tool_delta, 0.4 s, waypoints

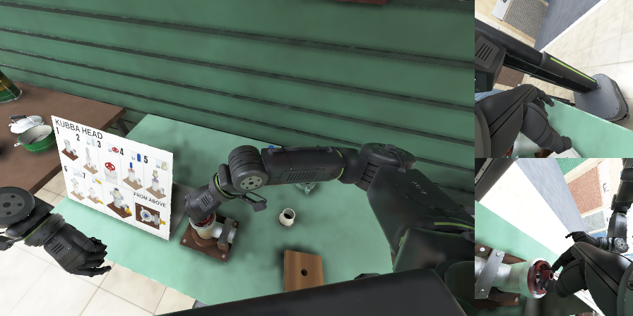R -93 464 188, -26 92 29, -76 -1 -65, 6, tips 14 26 104, 14 51 105, 5 38 53, -9 36 47, -18 35 42. L -322 495 95, 25 95 21, -65 1 76, 41, tips 12 -3 104, 13 -75 105, 5 -37 62, -8 -34 55, -18 -33 50. Base. Head -8 52. Camera 629, 0 79 62, 100 0 0

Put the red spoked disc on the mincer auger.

R505500511500500500494t500511497i501489496m500499501r500499500l501499501 L500500500500500500501t501500500i500499500m500500499r500500500l501500499 B500500500 E502500
